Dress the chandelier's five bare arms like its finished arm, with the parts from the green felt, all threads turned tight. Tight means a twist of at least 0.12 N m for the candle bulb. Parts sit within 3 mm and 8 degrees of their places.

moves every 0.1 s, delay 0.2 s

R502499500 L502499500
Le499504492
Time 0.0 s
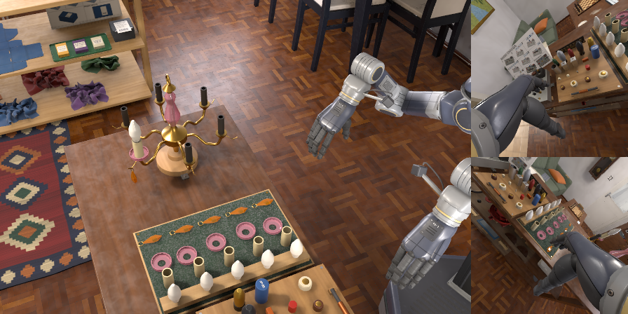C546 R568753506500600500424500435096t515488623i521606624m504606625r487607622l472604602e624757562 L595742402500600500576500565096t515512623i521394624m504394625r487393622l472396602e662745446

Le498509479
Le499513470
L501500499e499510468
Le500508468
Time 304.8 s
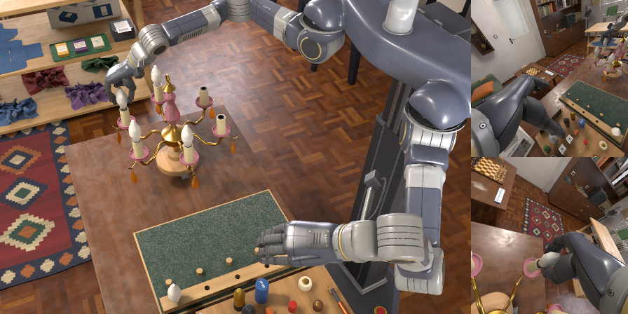C546 R411745546498600501401498513025t514527624i523567625m506566625r490541558l479541552e501691595 L526698383487591540599516495096t515512623i521394624m504394625r487393622l472396602e592720383

R500498500499554500500r499502499l500500499
R500498500499555500500e472500446 Le500500500
R500498500499551501500t503515496i499493498m500494498r500501500
R501497500499537500500t501504500i500499500m500499500r501499500l500500501
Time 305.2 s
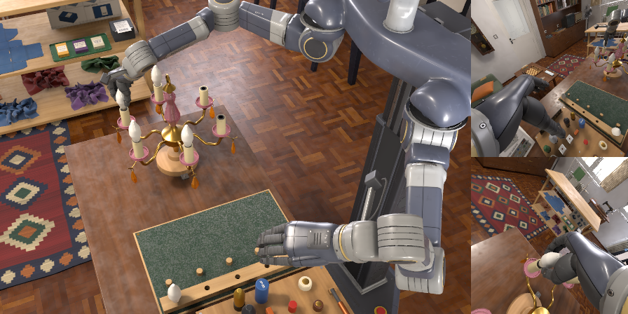C546 R411745545497600500439498579025t513526624i523567625m506566625r490543556l478542551e490689579 L526698383487591540599516495096t515512623i521394624m504394625r487393622l472396602e592720384

R501497500500520500500t501499500i500501500m500501500
R501498501500501500500t502498500i500503500m500502500r500499500
R502498501501483499500t502497500i500504500m500503500e505496516 Le499500499
R502499501501464499500t501496500i500504500m500504500r500499501
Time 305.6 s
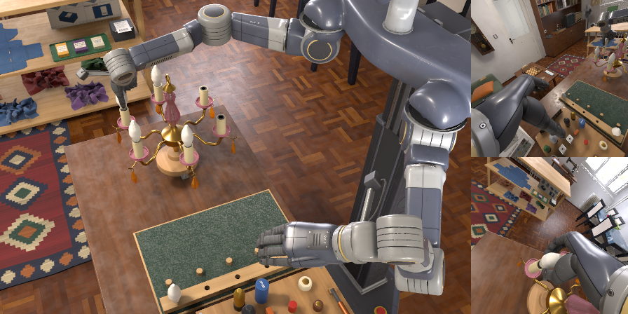C546 R411745545496600501479499598029t512524624i523568625m506569626r491542556l478542551e484690563 L526698382487591540599516495096t515512623i521394624m504394625r487393622l472396602e592720384

R502500501501451499500t501497500m500504500r500499502l501498503e520495547
R502499501501447499500r500499506l500499502
R503500501501447499500i500501500l501498505
R502500500501448499500t501500500l500500503e525506536
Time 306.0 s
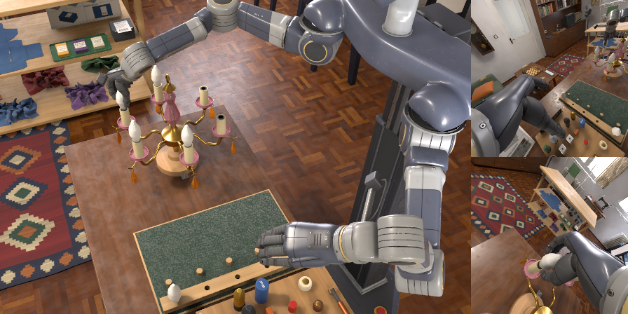C546 R411745545497600501428497569037t514520624i523572625m506573626r491541558l478540553e489688577 L526698382487591540599516495096t515512623i521394624m504394625r487393622l472396602e592720383

R501500501501450500500r500500502l500500503e522502528 Le501499502
R501499501501455500500r500500502l500500502
R501499501501460500500
R500499500500462500500r500500502e506517505
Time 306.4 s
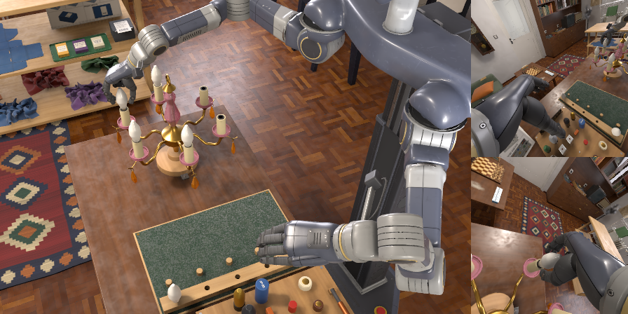C546 R411745546497600501400498499038t515520624i523573625m506574626r491540563l478540557e500689594 L526698383487591540599516495096t515512623i521394624m504394625r487393622l472396602e592720383

R500500501500463500500r500500502l501500501
R501500501500463500500
R501500501501462499500t500505500i500495500m501495500
R501499501502459500500
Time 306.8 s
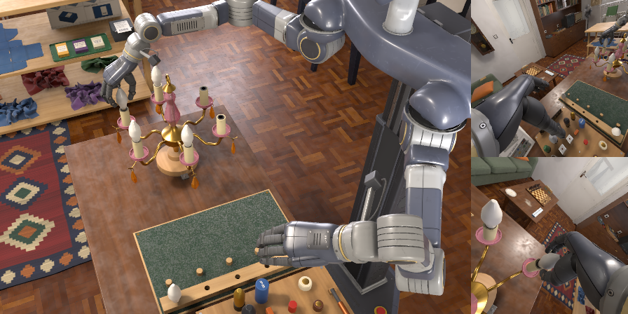C546 R411744545497600501417498444038t515520624i523573625m506574626r491540565l479540559e503696597 L526698383487591540599516495096t515512623i521394624m504394625r487393622l472396602e592720383

R501499500502457500500i500495500m500494500e472496465
R501499499501464500500t500504500i501500500m500495500
R501498499500476500500t500506499i500497500m500497499
R502499500500487500500t501516496i499493498m500494497r499500497l500500498
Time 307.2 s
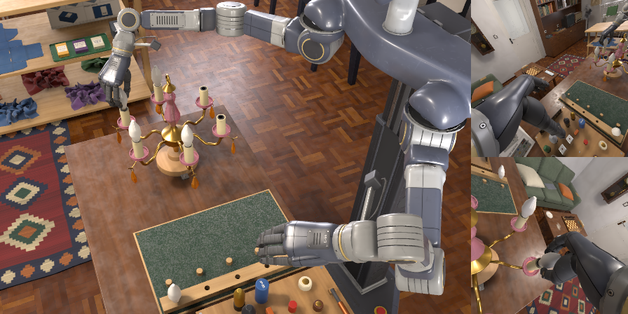C546 R411745546498600501465500406030t515524624i524569625m506568626r491540566l479540559e495700586 L526698383487591540599516495096t515512623i521394624m504394625r487393622l472396602e592720383

Rt502524493i498489497m499491496
Rt501520494i499492498m499492497r500500497l500500497
R502498500i499492498m500493497r500500497
R502498500501501501500l501501498
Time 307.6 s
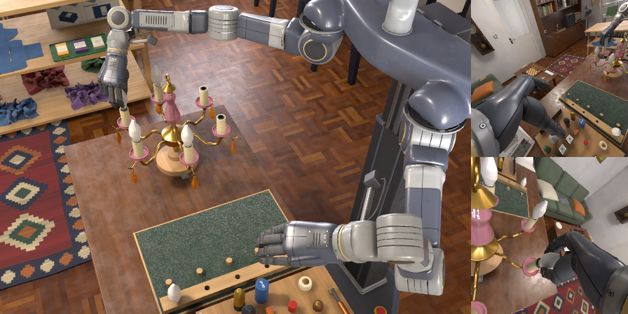C546 R411745546498600500481499402026t516526624i523567625m506566625r490540563l479540557e490698578 L526698383487591540599516494096t515512623i521394624m504394625r487393622l472396602e592720383

R502498499501508501500t501519494i499491497m500492497r500500497l501501498
R502498499500517500500t501520494l500501498
R501498500499529500500t502521494r500501497l500500498e519505528
R501498500499539501500l500500498
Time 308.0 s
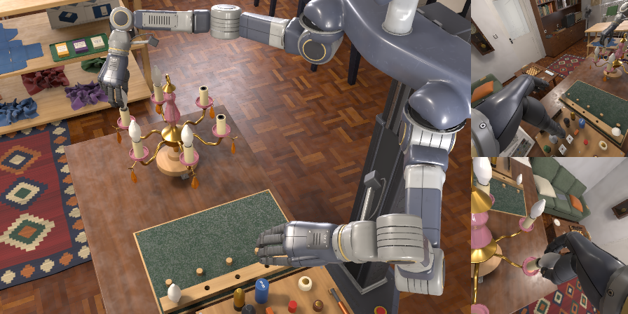C546 R411745546497600501473500404025t515526624i524567625m506566625r490540560l479541554e491698581 L526698383487591540599516495096t515512623i521394624m504394625r487393622l472396602e592720383

R502498500498542501500e521495528
R502498499498540501500r500501498l500501498
R501498499498538501500
R501498499498537501500
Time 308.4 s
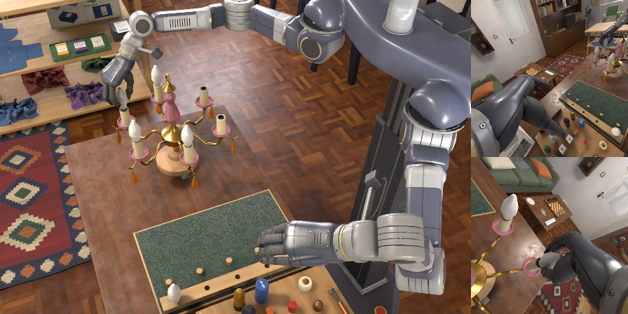C546 R411745546498600501425499434025t515527624i524567625m506567625r490541557l479541552e501699594 L526698383487591540599516495096t515512623i521394624m504394625r487393622l472396602e592720383

R501498499499537500500r499502499e497492497 Le500500500
R501498499499538500500
R501498499498541501500
R500498499498544501500
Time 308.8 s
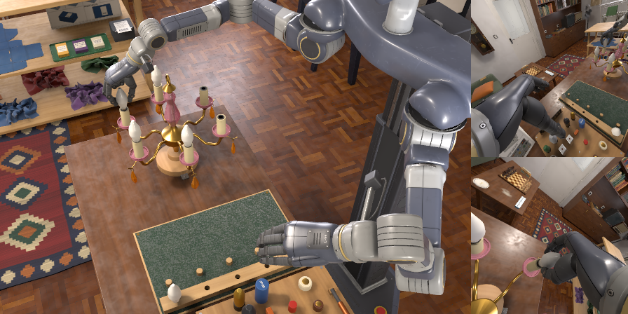C546 R411745546498600501401498485025t514527624i524567625m506567625r490543556l478542551e503693597 L526698383487591540599516495096t515512623i521394624m504394625r487393622l472396602e592720383

R500498500499548500500
R500498500499552500500
R500498500499554501500e470499451
R500498501499555500500
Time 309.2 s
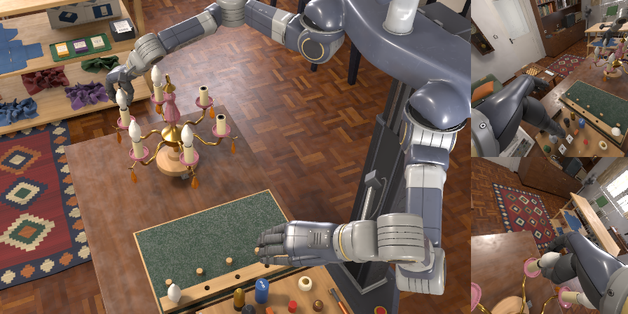C546 R411745545497600500414498551025t514527624i524567625m506567625r490543556l478542551e496691588 L526698383487591540599516495096t515512623i521394624m504394625r487393622l472396602e592720383

R500498501499548500500t503512497i499495499m500495498
R501498501500534500500t501501500i500499500m500499500e486499459
R501498501500517500500t501499500i500502500m500501500
R502498501500498499500t501498500i500503500m500502500
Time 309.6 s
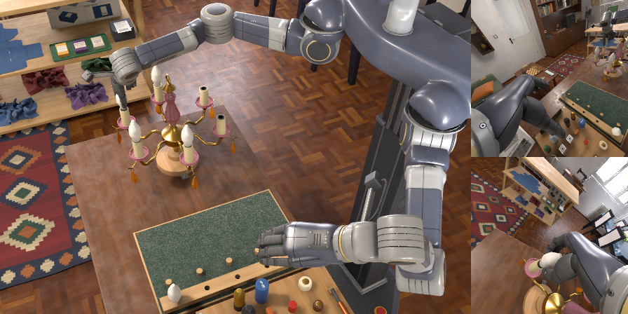C546 R411745545497600500472499596026t512526624i524567625m506568625r490543556l478542551e485692567 L526698382487591540599516495096t515512623i521394624m504394625r487393622l472396602e592720383

R502498501501478499500t502497500i500504500m500503500
R502499501501461499500i500503500m500503500
R502500501501450499500i500501500e521499549
R502501501501447499500t500498500i500501500m500502500r500498504l500499503
